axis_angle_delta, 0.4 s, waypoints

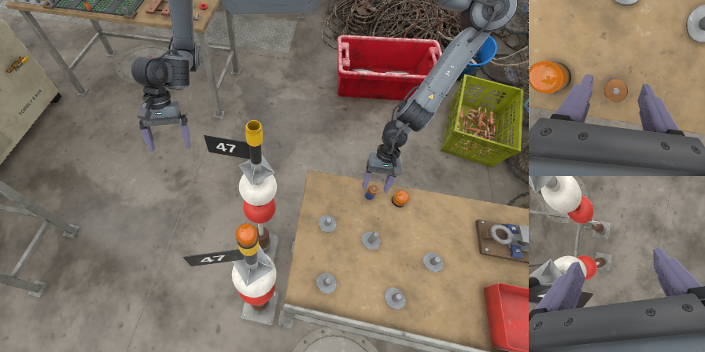R 410 -300 1110, 43 4 -90, 10 -100 0, 94. L 436 357 895, 36 -7 -93, -20 -98 0, 62. Base. Camera 932 -14 1808, -51 -1 -86, 0 100 -1

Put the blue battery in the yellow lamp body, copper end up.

right position: 0.0 0.0 0.0
left position: 0.2 -0.1 -1.3
base: 0.0 0.0 0.0
